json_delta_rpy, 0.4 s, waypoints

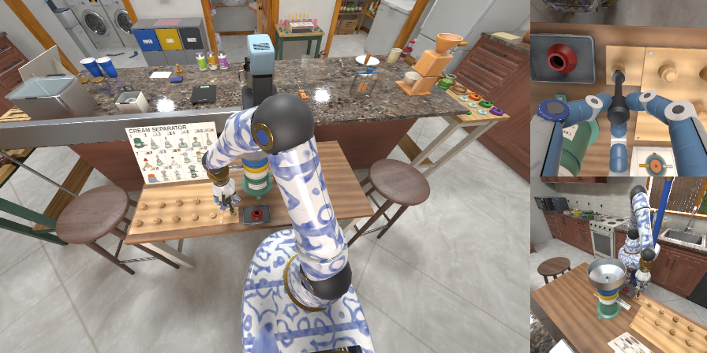R 385 256 136, -1 -1 -100, 46 89 -1, 16, tips 0 -16 145, 14 8 145, -13 8 145. Base. Head -6 54. Camera 13 143 801, 58 -7 -81, -11 -99 0

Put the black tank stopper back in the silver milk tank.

{"arm": {"position": {"x": 7.1, "y": -3.9, "z": 152.2}, "rotation": {"roll": 0.0, "pitch": 0.1, "yaw": 0.0}, "grip": 0.01, "thumb": {"thumb_x": 0.0, "thumb_y": 13.6, "thumb_z": -7.1}, "index": {"index_x": -17.6, "index_y": -10.3, "index_z": -10.9}, "middle": {"middle_x": 17.8, "middle_y": -10.5, "middle_z": -11.1}}, "base": {"forward": 0.1, "left": 0.0, "turn_left": 0.0}}
